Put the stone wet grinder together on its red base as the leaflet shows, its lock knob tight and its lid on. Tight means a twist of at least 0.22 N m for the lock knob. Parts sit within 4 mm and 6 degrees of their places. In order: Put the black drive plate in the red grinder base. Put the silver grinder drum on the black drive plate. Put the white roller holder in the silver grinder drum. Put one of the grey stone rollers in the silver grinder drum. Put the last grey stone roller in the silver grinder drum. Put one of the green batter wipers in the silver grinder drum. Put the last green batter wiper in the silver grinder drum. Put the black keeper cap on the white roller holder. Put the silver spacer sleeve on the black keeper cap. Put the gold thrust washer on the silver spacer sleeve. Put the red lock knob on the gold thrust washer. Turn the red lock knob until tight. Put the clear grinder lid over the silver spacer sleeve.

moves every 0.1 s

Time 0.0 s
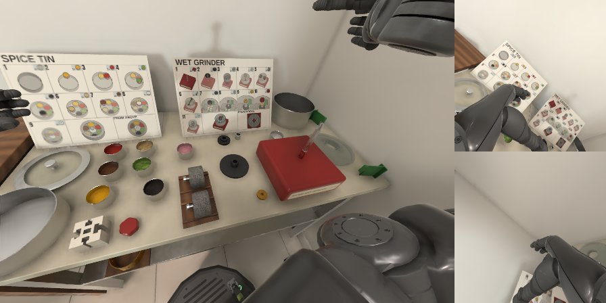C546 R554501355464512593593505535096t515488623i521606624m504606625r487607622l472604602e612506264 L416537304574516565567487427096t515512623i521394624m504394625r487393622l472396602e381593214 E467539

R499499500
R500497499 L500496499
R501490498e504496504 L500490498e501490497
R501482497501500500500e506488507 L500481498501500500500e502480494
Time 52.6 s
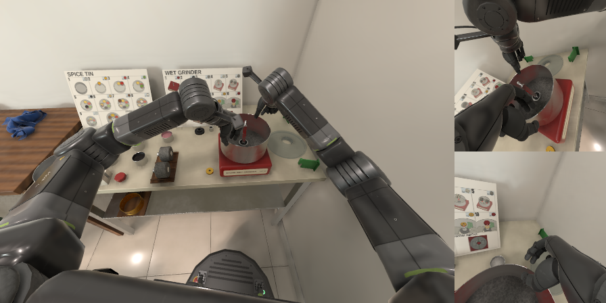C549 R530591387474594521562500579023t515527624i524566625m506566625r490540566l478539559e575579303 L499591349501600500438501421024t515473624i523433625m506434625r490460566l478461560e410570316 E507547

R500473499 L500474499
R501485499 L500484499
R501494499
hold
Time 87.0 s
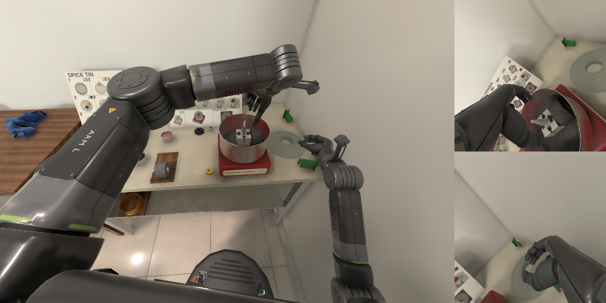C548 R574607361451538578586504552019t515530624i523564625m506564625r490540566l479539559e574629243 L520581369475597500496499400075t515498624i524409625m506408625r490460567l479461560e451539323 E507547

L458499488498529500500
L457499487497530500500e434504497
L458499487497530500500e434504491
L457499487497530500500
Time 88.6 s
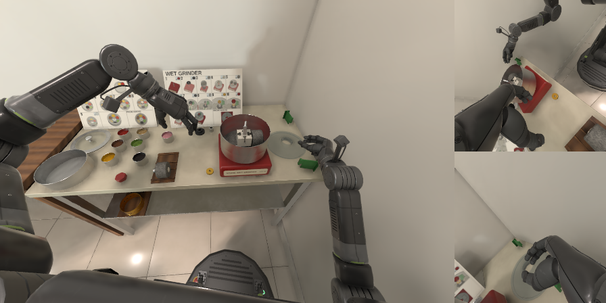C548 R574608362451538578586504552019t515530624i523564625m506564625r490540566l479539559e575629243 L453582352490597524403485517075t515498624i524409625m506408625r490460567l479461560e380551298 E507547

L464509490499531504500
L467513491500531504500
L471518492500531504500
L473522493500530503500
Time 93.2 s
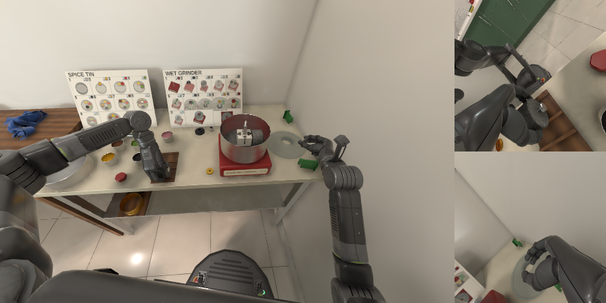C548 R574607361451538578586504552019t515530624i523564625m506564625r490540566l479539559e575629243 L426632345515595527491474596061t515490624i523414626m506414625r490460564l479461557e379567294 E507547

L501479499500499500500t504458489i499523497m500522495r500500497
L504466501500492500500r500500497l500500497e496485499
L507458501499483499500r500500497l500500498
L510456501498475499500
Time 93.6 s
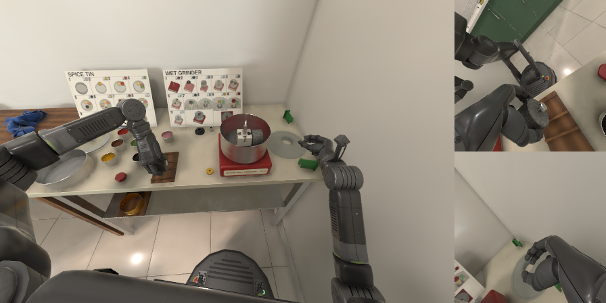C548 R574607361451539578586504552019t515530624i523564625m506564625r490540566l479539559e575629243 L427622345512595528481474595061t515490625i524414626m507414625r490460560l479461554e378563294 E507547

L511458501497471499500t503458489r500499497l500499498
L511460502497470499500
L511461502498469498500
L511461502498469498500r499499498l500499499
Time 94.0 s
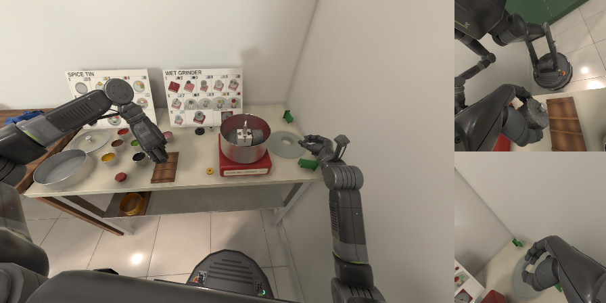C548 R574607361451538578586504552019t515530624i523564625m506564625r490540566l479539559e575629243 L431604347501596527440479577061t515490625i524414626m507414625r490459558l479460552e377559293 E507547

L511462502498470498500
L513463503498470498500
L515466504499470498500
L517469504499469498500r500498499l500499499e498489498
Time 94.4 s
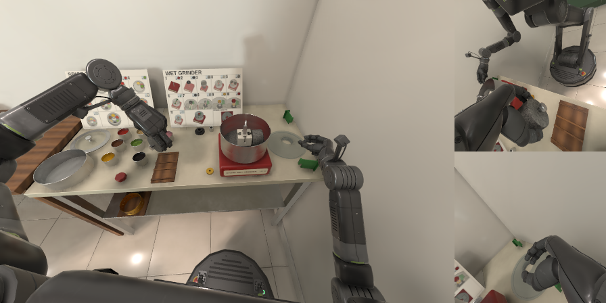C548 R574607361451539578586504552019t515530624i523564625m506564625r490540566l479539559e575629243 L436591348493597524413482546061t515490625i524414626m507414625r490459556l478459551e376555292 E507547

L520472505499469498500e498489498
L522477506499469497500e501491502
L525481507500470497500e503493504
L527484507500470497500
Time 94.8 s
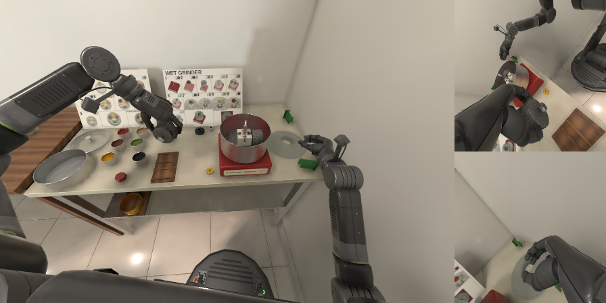C548 R574607361451538578586504552019t515530624i523564625m506564625r490540566l479539559e575629243 L444583351487598518401486507061t515490625i524414625m507414625r490457556l478458551e376552293 E507547

L530486508501469497500
L533492509501469497500
L535495510501470497500
L537497511501470498500
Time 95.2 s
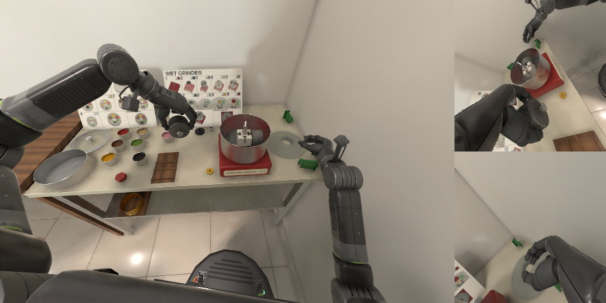C548 R574608361451539578586504552019t515530624i523564625m506564625r490540566l479539559e575629243 L457581355484598513407490466061t515490625i524414625m507414625r490457556l478458551e380550297 E507547

L537498511501469498500
L538498511502469498500e524492523
L538498511502469497500e528490524
L537498510502469498500
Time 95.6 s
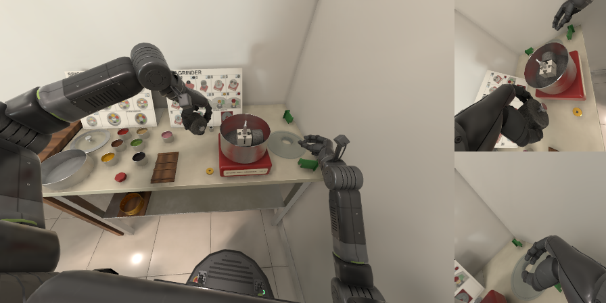C548 R574607361451539578586504551019t515530624i523564625m506564625r490540566l479539559e575629243 L471581359483598507429493430061t515490625i524414625m507414625r490457556l478458551e390547307 E507547

L537498510502469498500
L537498511503469499500
L537498511503469499500
L537499511503469499500
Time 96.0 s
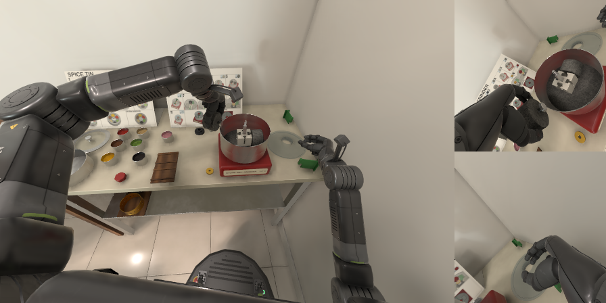C548 R574607361451539578586504551019t515530624i523564625m506564625r490540566l479539559e574629243 L486582364483598503464496407061t515490625i524414625m507414625r490457556l478458551e407544317 E507547

L536499510503470499500
L535503509503471500500
L533509509503473500500e553498511
L525521506502481500500e540505507
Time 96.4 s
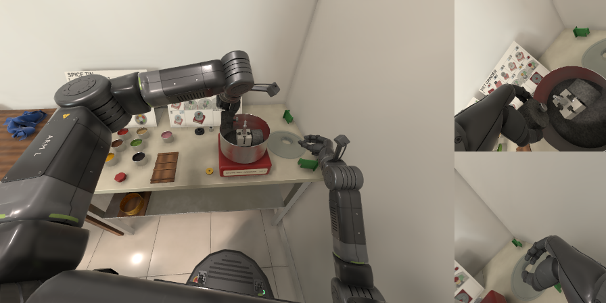C548 R574608361451538578586504551019t515530624i523564625m506564625r490540566l479539559e574629243 L499585368483599499501500400061t515490625i524414625m507414625r490457556l478458551e428543323 E507547

L515529503e523512504
L506530500
L502522499
L500511499
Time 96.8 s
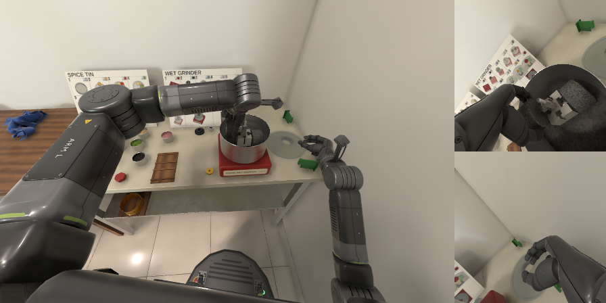C548 R574608361451538578586504552019t515530624i523564625m506564625r490540566l479539559e574629243 L502595369483598499505500400061t515490625i524414625m507414625r490457556l478458551e434548324 E507547

L500503498
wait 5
L499498499
hold
hold
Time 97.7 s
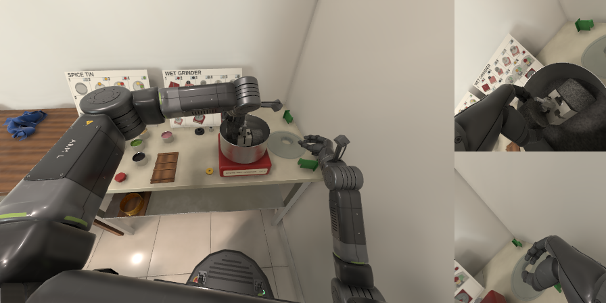C548 R574608361451538578586504552019t515530624i523564625m506564625r490540566l479539559e574629243 L502597368483598499505500400061t515490625i524414625m507414625r490457556l478458551e434549324 E507547

L499497499
hold
hold
L498501498500498501500
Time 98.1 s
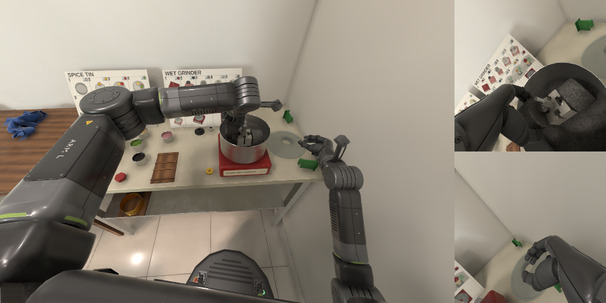C548 R574608361451538578586504552019t515530624i523564625m506564625r490540566l479539559e574629243 L502597368483598499505500400061t515490625i524414625m507414625r490457556l478458551e434549324 E507547

L498504498500497503500
L498506498
L500505499
L499503499
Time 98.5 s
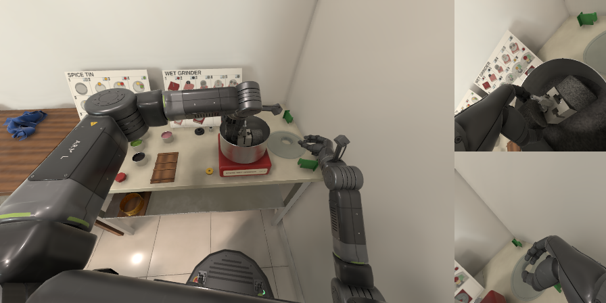C548 R574608361451538578586504552019t515530624i523564625m506564625r490540566l479539559e574629243 L502600368480598499507500400061t515490625i524414625m507414625r490457556l478458551e435550325 E507547

hold
hold
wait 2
L500504499
L500512499500501499500
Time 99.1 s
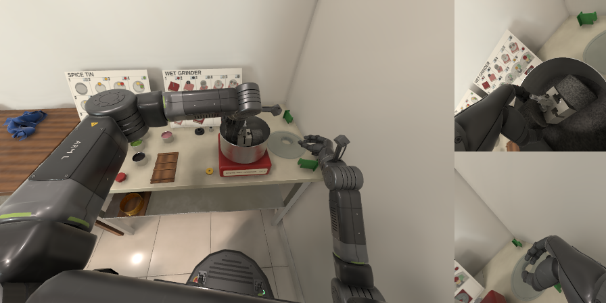C548 R574608361451538578586504552019t515530624i523564625m506564625r490540566l479539559e574629243 L501601368480598499507500400061t515490625i524414625m507414625r490457556l478458551e435551325 E507547

L500516498t502458489
L499515499
L499511499
L499508499
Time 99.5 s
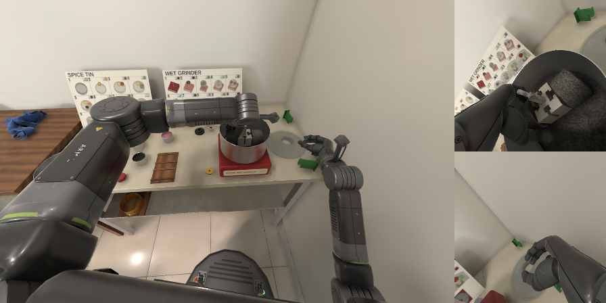C548 R574608361451538578586504552019t515530624i523564625m506564625r490540566l479539559e574629243 L502608368481598498506500400061t515490625i524414625m507414625r490457556l478458551e435555324 E507547

hold
hold
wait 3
L499500499t501478497i499512499m500511498
Lt501500500i500501500m500501500
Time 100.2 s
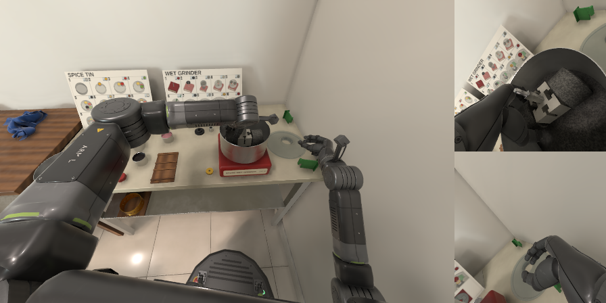C548 R574608361451538578586504552019t515530624i523564625m506564625r490540566l479539559e574629243 L502608368481598499506500400062t514491625i524414625m507414625r490457556l478458551e435555325 E507547

Lt500501500i500499500m500499500
Lt500501500i500498500m500498500
Lt500501500i500498500m500498500
Lt500502500i500497500m500498500
Lt500508499i500493500m500494500r500502504l500501503
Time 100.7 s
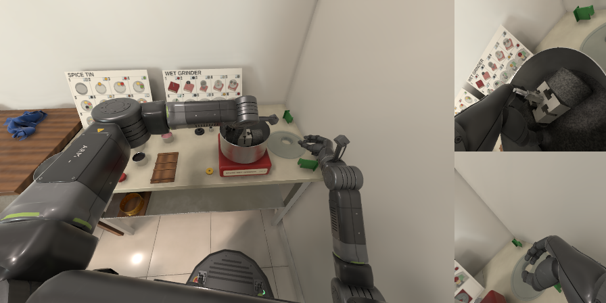C548 R574608361451538578586504552019t515530624i523564625m506564625r490540566l479539559e574629243 L502609368481598499506500400067t514493624i524411625m507411625r490457556l478458551e435556325 E507547

Lt500506500i500495500r500501504
Lt501503500i500498500m499498500r500502507l501502506
Lt501499500i499502500m499502500r500500504l500501503
Li499504500m500504500r500500504l500500503
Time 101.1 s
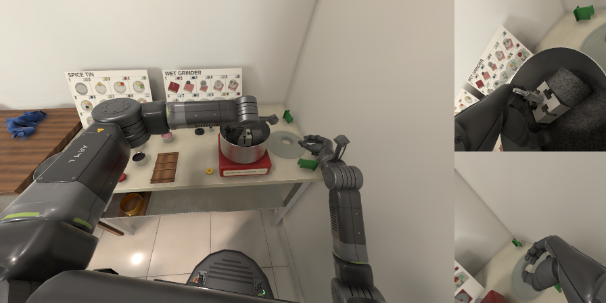C548 R574608361451538578586504552019t515530624i523564625m506564625r490540566l479539559e574629243 L502609368481598499506500400077t515499624i524407625m506407625r490459562l478460556e435556325 E507547

L500498499t500498500r500500502l500500502
L500492499i500502500r500500502e500493500
L499482499r500500502e499487500
L499468499r500500501l501500501
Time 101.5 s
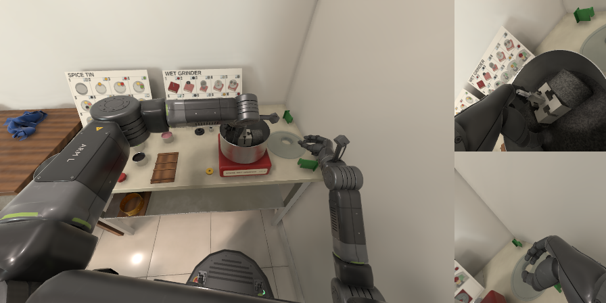C548 R574608361451538578586504552019t515530624i523564625m506564625r490540566l479539559e574629243 L502606368481598499506500400072t515497624i523410625m507410625r490459565l478460558e435553325 E507547

L499456499r500501501
L492450498500500498500r500501501
L480452495501499494500l500501501
L463465492501499488500e450489491
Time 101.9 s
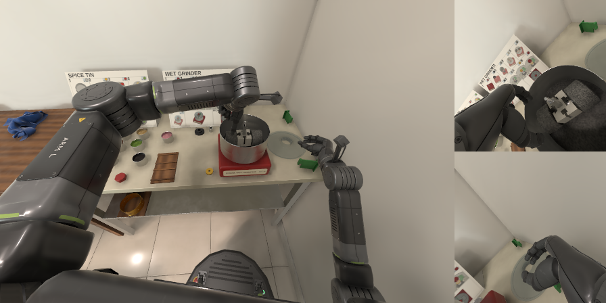C548 R574608361451538578586504552019t515530624i523564625m506564625r490540566l479539559e574629243 L499589368484599499507500400072t515497624i524410625m507410625r490460566l479460559e430546324 E507547

L448484489501498483500
L438502488501498480500
L435510487502498479500
L437512487502498479500
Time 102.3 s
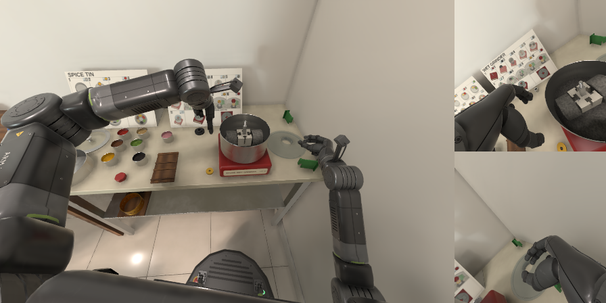C548 R574607361451538578586504552019t515530624i523564625m506564625r490540566l479539559e575629243 L478586364510600502509501400072t515497624i524410625m507410625r490460566l478461559e401550314 E507547

L438513486502498479500e425518441
L441512487502498480500
L444511487502498481500
L453509490501498484500
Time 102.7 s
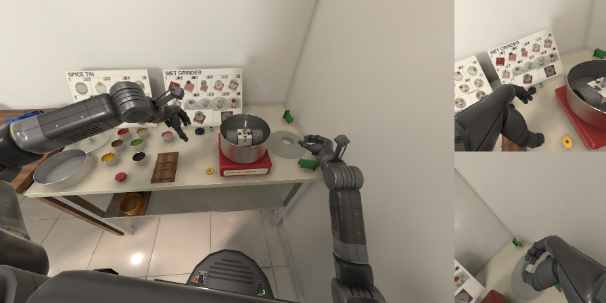C548 R574607361451538578586504552019t515530624i523564625m506564625r490540566l479539559e575629243 L458591360533594505512501401072t515497624i524410625m507410625r490460566l478461559e374556290 E507547

L466507493501498489500
L481504496501499493500
hold
L499499500
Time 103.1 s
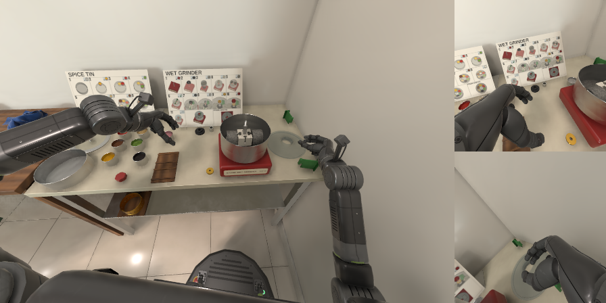C548 R574607362451538578586504552019t515530624i523564625m506564625r490540566l479539559e575629243 L446593357547588507514501401072t515497624i524410625m507410625r490460566l478461559e367556278 E507547

L501499500
hold
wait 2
L502500500
hold
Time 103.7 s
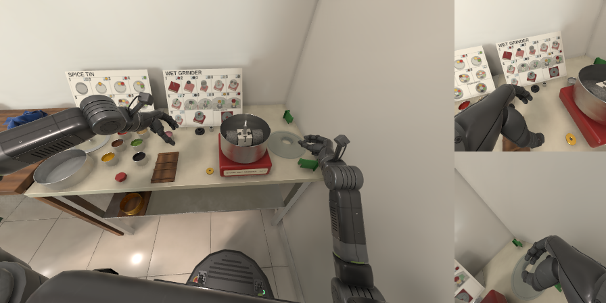C548 R574607361451538578586504552019t515530624i523564625m506564625r490540566l479539559e575629243 L447593357547588507514500401072t515497624i524410625m507410625r490460566l478461559e367556278 E507547

L502500500
hold
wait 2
R501497500e494499501 L501497500
R501490500e483495503 L501490500e501499500
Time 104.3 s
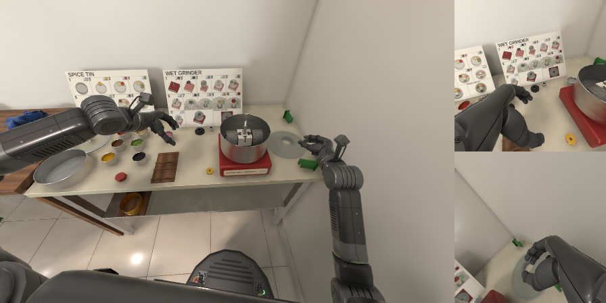C548 R574607362451538578586504552019t515530624i523564625m506564625r490540566l479539559e574629243 L447593357547588507514500401072t515497624i524410625m507410625r490460566l478461559e367557278 E507547

R501481500e475487505 L501481500e502496499
R500474499e474481506 L500475499e502492499
R500471499e476478507 L501470499e503489500
R501474499e480478506 L501473500e503489500
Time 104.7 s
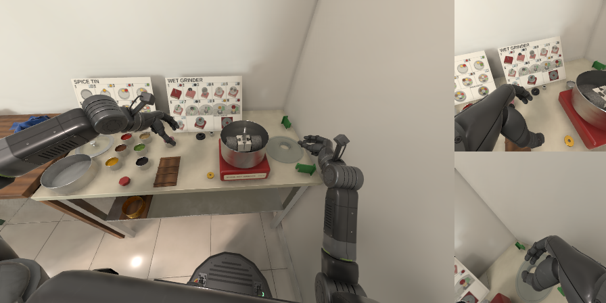C547 R574606363451538578586504552019t515530624i523564625m506564625r490540566l479539559e565631248 L447592359547588507514500401072t515497624i524410625m507410625r490460566l478461559e369562280 E507547

R501476500e483478505 L501476500e503489501
R501479500e484478504 L501479500e503490500
R501480500e483478503 L501479500e503490500
R501485500e483478501 L501484500e503492500
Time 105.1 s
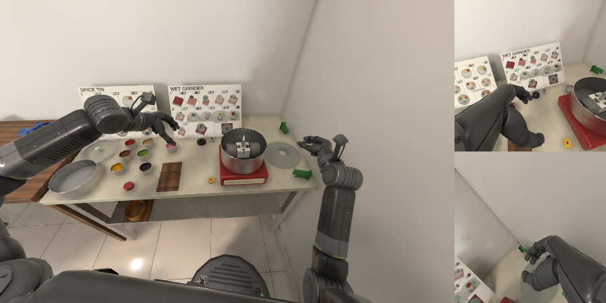C547 R574606365451538578586504552019t515530624i523564625m506564625r490540566l479539559e559630251 L447592361547588507514500401072t515497624i524410625m507410625r490460566l478461559e370566281 E507547

Re485486501 Le503499500
hold
hold
hold
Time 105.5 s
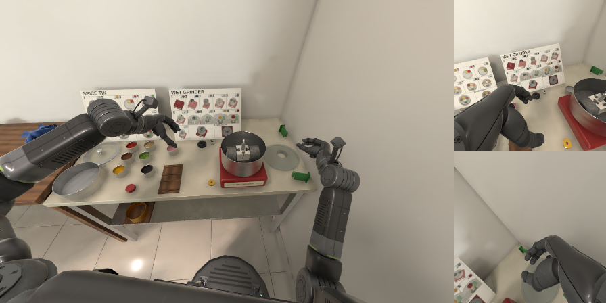C547 R574608365451539578586504552019t515530624i523564625m506564625r490540566l479539559e555632251 L447595361547588507514500401072t515497624i524410625m507410625r490460566l478461559e371570281 E507547

hold
hold
B503499503
B512498513
